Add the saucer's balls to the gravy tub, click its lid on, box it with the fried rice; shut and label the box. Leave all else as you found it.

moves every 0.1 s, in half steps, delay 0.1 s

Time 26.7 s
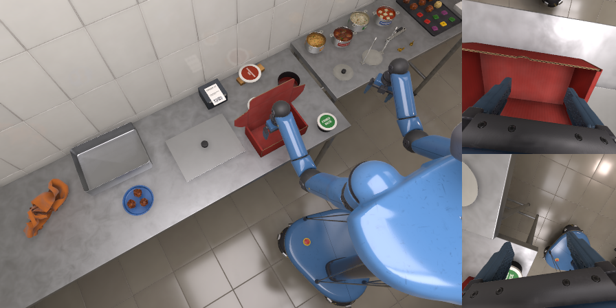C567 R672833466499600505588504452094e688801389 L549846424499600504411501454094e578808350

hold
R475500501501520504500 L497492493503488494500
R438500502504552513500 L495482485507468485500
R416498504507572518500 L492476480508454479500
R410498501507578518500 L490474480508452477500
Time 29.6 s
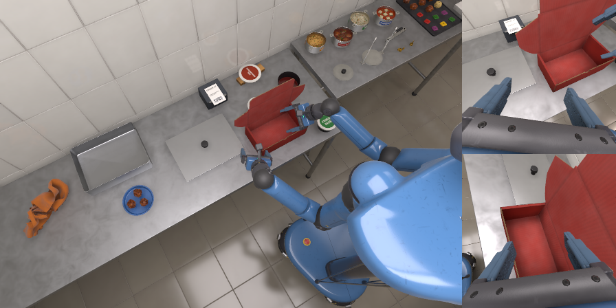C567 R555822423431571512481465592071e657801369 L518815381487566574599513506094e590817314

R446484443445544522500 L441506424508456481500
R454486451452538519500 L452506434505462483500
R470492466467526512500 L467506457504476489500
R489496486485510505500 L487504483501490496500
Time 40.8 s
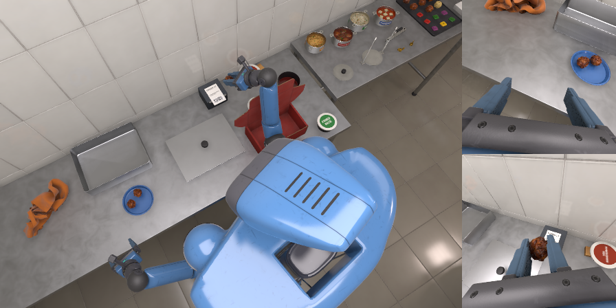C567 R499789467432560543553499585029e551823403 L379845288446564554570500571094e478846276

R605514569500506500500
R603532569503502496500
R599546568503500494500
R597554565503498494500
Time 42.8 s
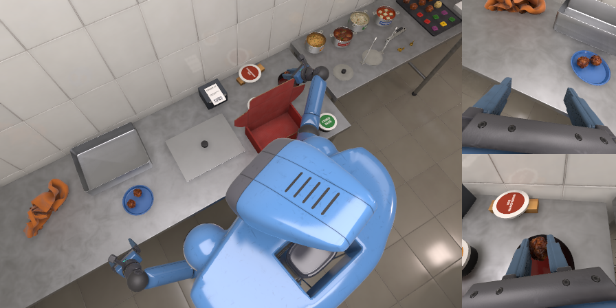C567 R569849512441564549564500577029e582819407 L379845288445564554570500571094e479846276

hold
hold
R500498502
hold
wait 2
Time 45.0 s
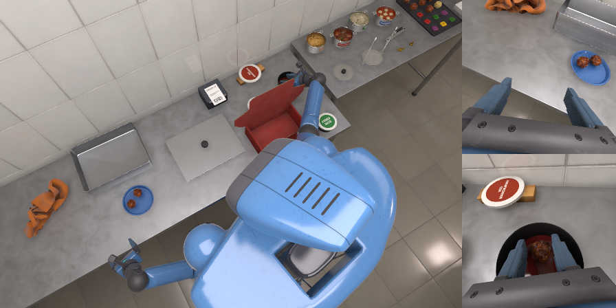C567 R569862513442564549565500576044e582819407 L379845288445564554570500571094e479846276

R500462500
R500422498
R501394494504496501500
R498382489506492499500
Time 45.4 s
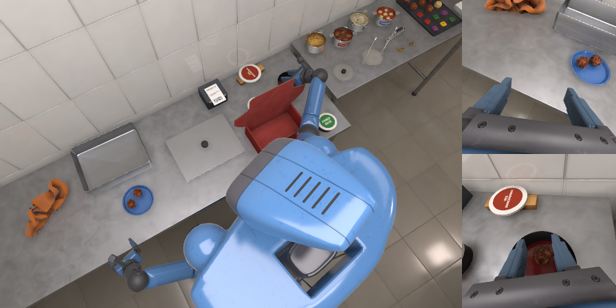C567 R569848512441564549564499577044e582820407 L379845288445564554570500571094e479846276

R481380482506490499500
R458386474507488497500
R437394468507486497500
R426404461505486497500
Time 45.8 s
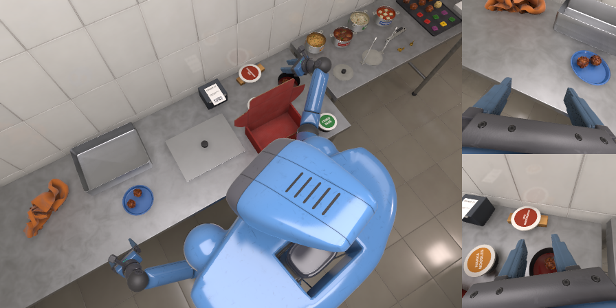C567 R561823507438563548557494582044e580819408 L380845288445564554570500571094e479846276

R415418453502490498500
R407434443500494502500
R402446436
R401452434497496504500
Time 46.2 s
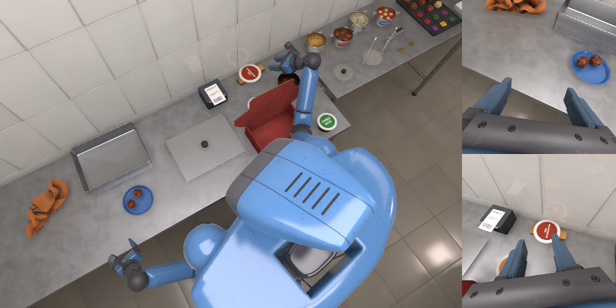C567 R541807495436562545553493584044e572821407 L379845288445564554570500571094e479846276

R399456434
R397458433
R397460431499498504500
R397466429497496504500
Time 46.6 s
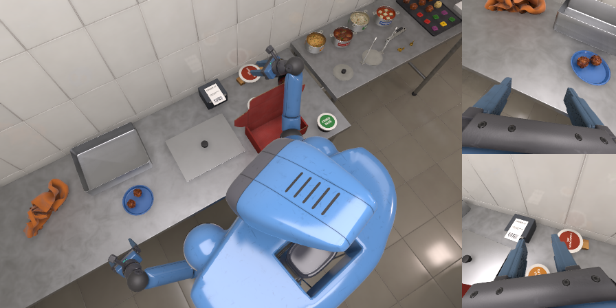C567 R519798480435562544552495585044e561824404 L379845288445564554570500571094e479846276

R398478426498494502500
R399490424500492500500
R399504420500488498500
R402516418501486496500
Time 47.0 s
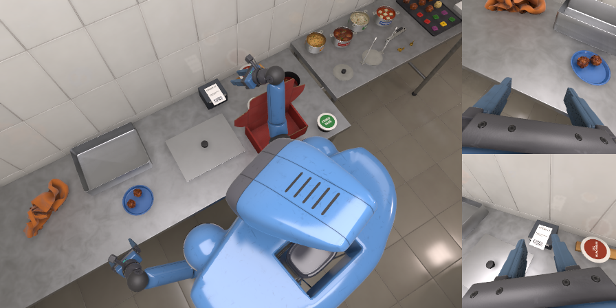C567 R497795463433562540547495588044e549826399 L379845288445564554570500571094e479846276

R404522418501486496500
R404524418501486496500
R404524418499486496500
R404524416499486496500
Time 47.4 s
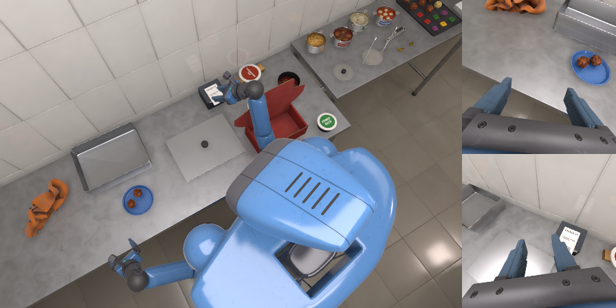C567 R475801445431565533538493592044e538830389 L379845288445564554570500571094e479846276

R406526417501486496500
R406526417501486496500
R408526417501486496500
R411532414500486498500
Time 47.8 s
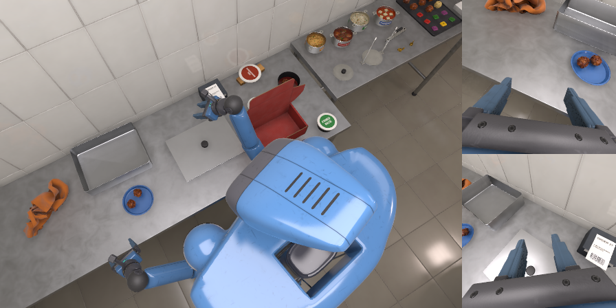C567 R454807427430567526528492596044e529832379 L379845288445564554570500571094e479846276

R413536412498484498500
R415538410496480497500
R420542409496478497500
R422544408496480497500
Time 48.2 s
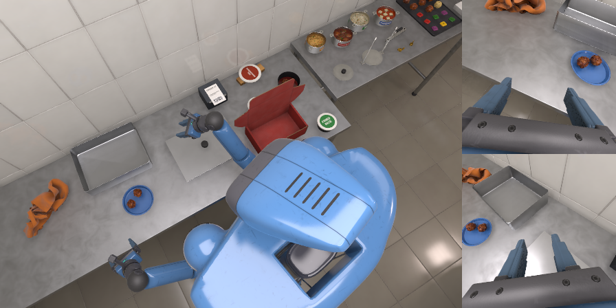C567 R435815407429569515514493599044e524833369 L379845288445564554570500571094e479846276

R422544408496480497500
R420544407498480498500
R422544408498480498500
R422544408496478497500
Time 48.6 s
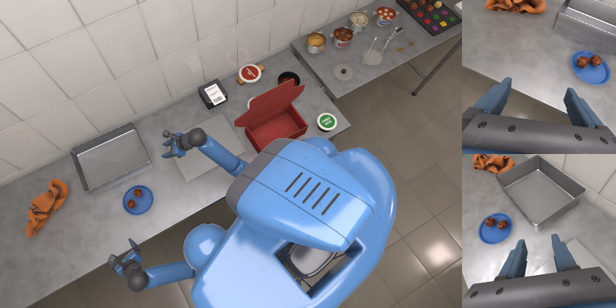C567 R418826387430571504499494600044e519832362 L379845288445564554570500571094e479846276

R422544408496478497500
R422544408496480497500
R422544408496480497500
R422542408496480497500
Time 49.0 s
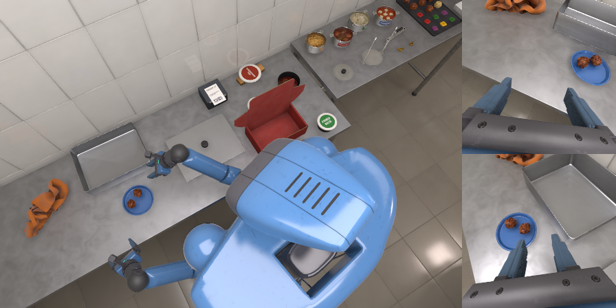C567 R400836366432573491483497598044e511827356 L379845288445564554570500571094e479846276

R422542410496480497500
R425542412496480497500
R435536424498482498500
R448528441498486500500
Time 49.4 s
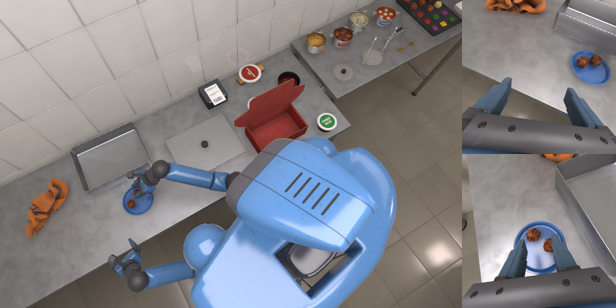C567 R384845347437575480469499595044e499818351 L379845288445564554570500571094e479846276

R471514468
R491502492
hold
hold
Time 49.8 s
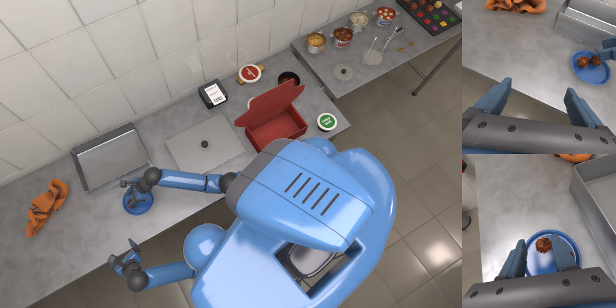C567 R380847342437574477466500594044e496815350 L379845288445564554570500571094e479846276

hold
hold
R492522500500496498503
R486546499500490498500
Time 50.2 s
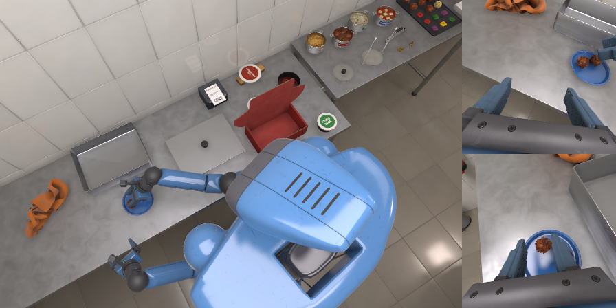C567 R380849342438575477465500594044e496814350 L379845288445564554570500571094e479846276

R484554499500488500500
R486550499500490500500 L500500500
R490540500500494500500
R494528499
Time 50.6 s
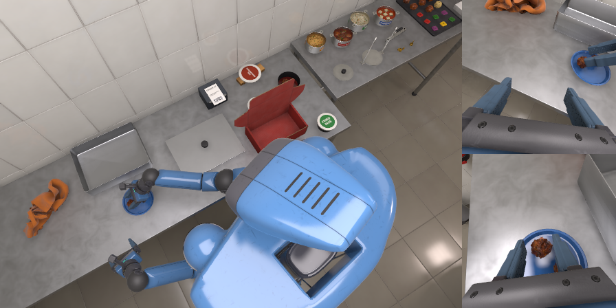C567 R377860342440575472458500591047e491808351 L379845288445564554570500571094e479846276

R496522497
R498520498
R496520499
R496520499
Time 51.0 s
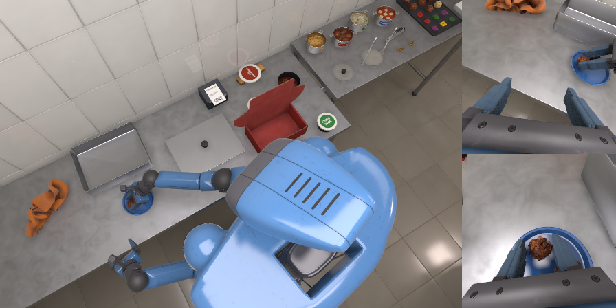C567 R376865342440575472458500591047e489805351 L379845288445564554570500571094e479846276

hold
R500502500
hold
R500500500500500500497
hold
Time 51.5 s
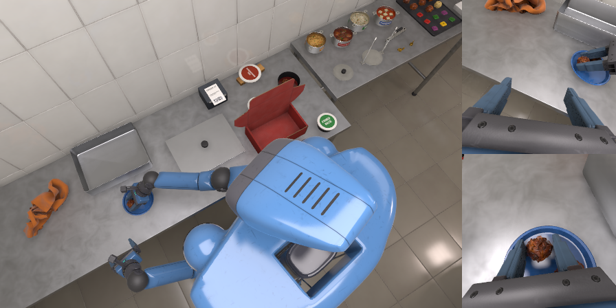C567 R375867342440575472458500591047e488804351 L379845288445564554570500571094e479846276

hold
R500500500500500500496
R502500500500498500497
hold
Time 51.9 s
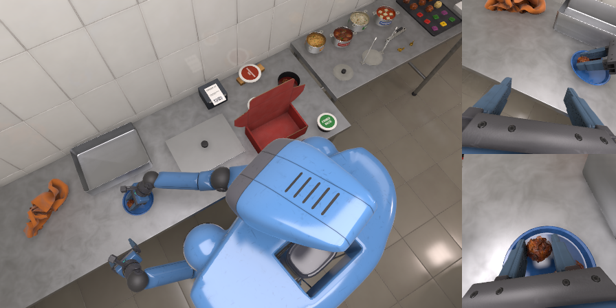C567 R375867342440575472458500591041e488804351 L379845288445564554570500571094e479846276

R500500500500500500497
hold
R500500498500500500497
hold
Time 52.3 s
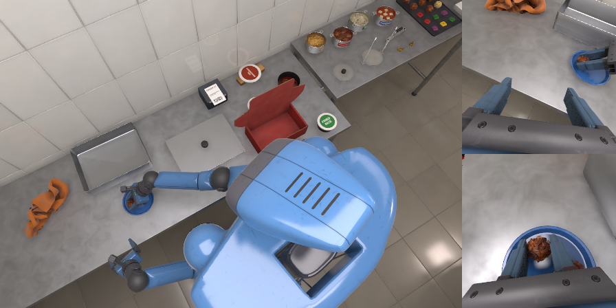C567 R375867342440575472457500590038e488803351 L379845288445564554570500571094e479846276

hold
hold
R502464502500500500497
R507432507500502500496
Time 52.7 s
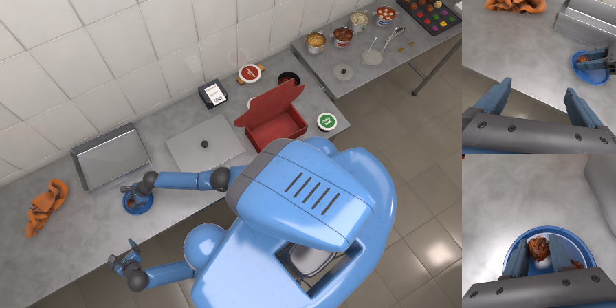C567 R376864342440575472457500590036e489805351 L379845288445564554570500571094e479846276

R523428529500506502508
R541440551502512502500
R556444570502516502508
R565446584502518502500
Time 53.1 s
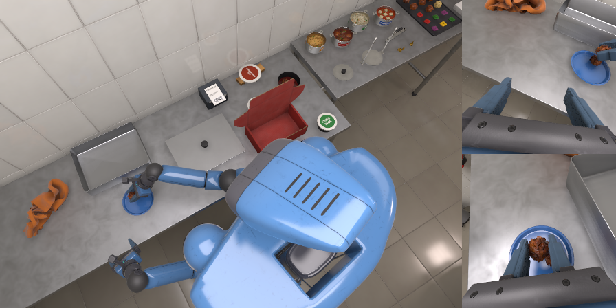C567 R384849352437574477465499594034e499818354 L379845288446564554570500571094e479846276

R572448593504520503500
R573448595504520503500
R574448594503520505500
R574446594503520505500
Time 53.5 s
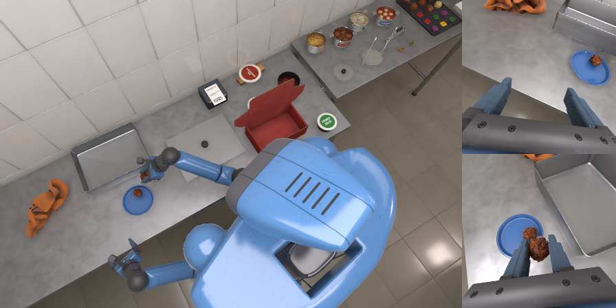C567 R400838372432572489480496598034e511827359 L379845288446564554570500571094e479846276

R574448594504520503500
R575446596504522503500
R575448596504522503500
R573448595504520503500
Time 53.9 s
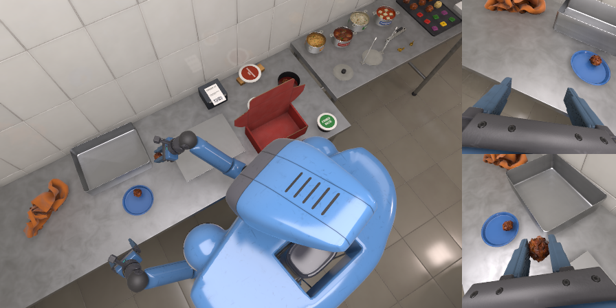C567 R416826392429570502495493600034e518831365 L379845288446564554570500571094e479846276

R573448595504520503500
R573446595504520503500
R575446596504520503500
R575444596503522505500
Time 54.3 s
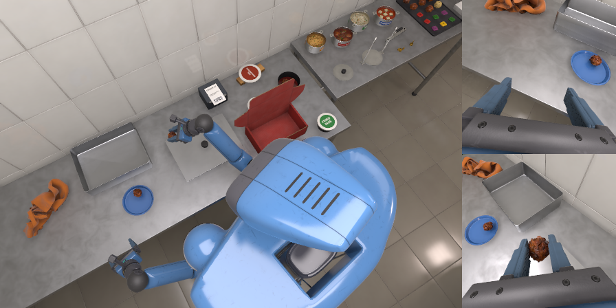C567 R433815413429569514511491599034e522830373 L379845288445564554570500571094e479846276

R576446594503522505500
R580450593504520503500
R587456588502520502500
R592460585501518504500
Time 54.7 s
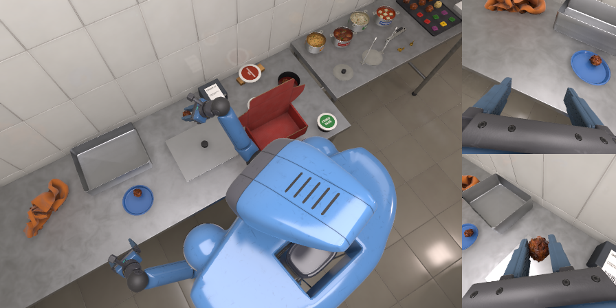C567 R451804433430566527526489596034e527828383 L379845288446564554570500571094e479846276

R597466580501518506500
R601470576499516506500
R602472573499516506500
R602472573499516506500
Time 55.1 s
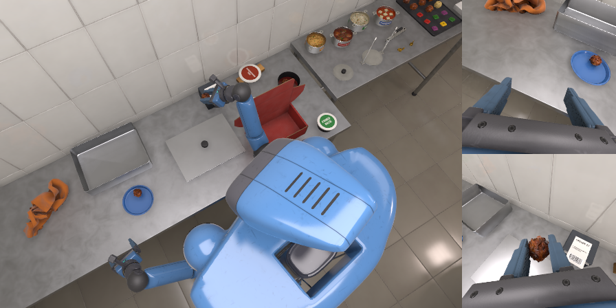C567 R473797450431563535539491592034e536827392 L379845288445564554570500571094e479846276

R605474571499516504500
R605474571499516504500
R605478571499518506500
R606486573499518506500
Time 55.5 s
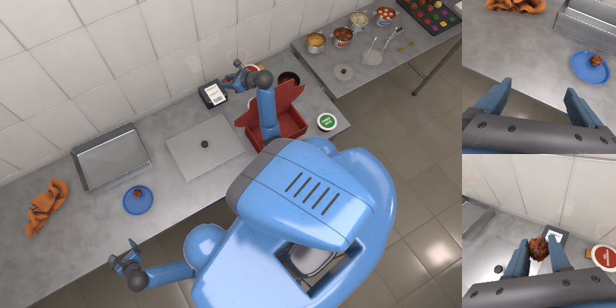C567 R496791465433560543550494586034e548824401 L379845288446564554570500571094e479846276

R606500571499512504500
R605514569500506500500
R603530567
R600544564501500496500
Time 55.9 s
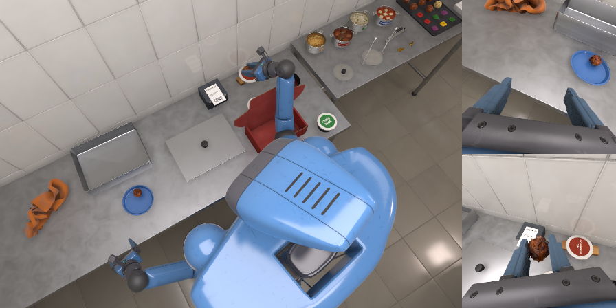C567 R519794481435560546555495583034e561823405 L379845288445564554570500571094e479846276

R598550562
R598552562501500496500
R598554562501500496500
R596554561501500496500
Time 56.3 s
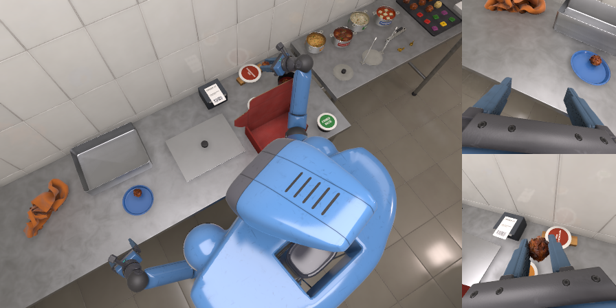C567 R541806495436561546554494584034e572821407 L379845288445564554570500571094e479846276

R595562557
R590572552498504498500
R581584544496510499500
R572596536496512501500
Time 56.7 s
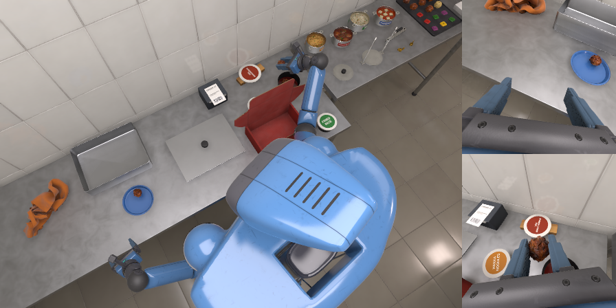C567 R561822506438563547556495582034e580819408 L379845288445564554570500571094e479846276

R563604522492508498500
R556608505486498489500
R547596491481490482500
R534576482481484480500
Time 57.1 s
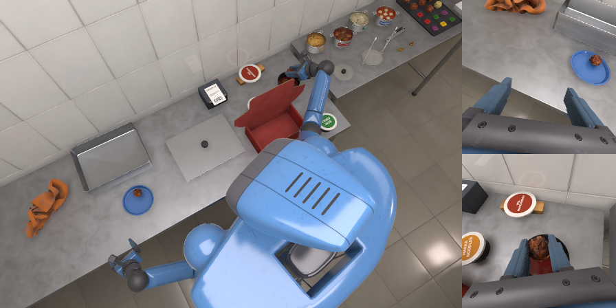C567 R574844508441570540555499583034e585816409 L379845288445564554570500571094e479846276

R519548483487486485500
R508518491
R501500496498500498500
hold
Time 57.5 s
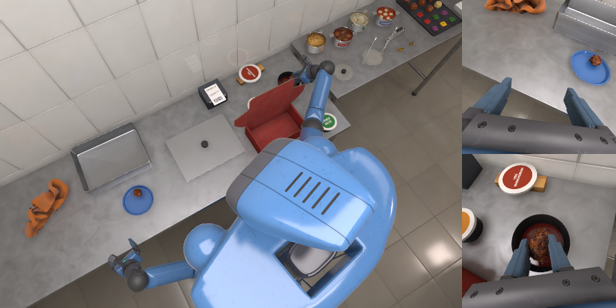C567 R576851506444577532550501586034e586814411 L379845288445564554570500571094e479846276

hold
R498514502
R495534503500500498500
R495540503
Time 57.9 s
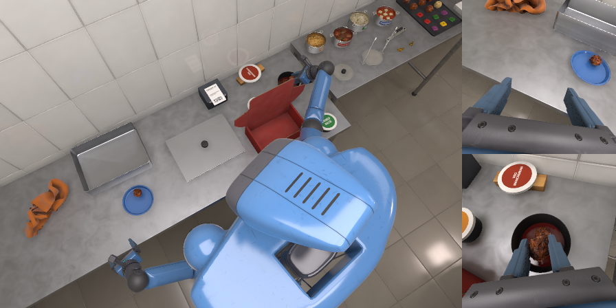C567 R576854506445577532550500586034e585814411 L379845288445564554570500571094e479846276

R498534502
R500526500502498500500
R500522500502498500511
R500516500500500500500
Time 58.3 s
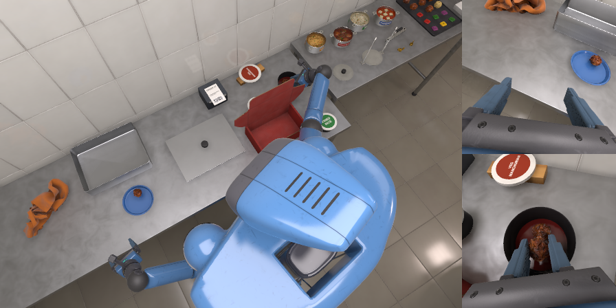C567 R575861506444577532550500587034e585814411 L379845288445564554570500571094e479846276

hold
hold
hold
hold
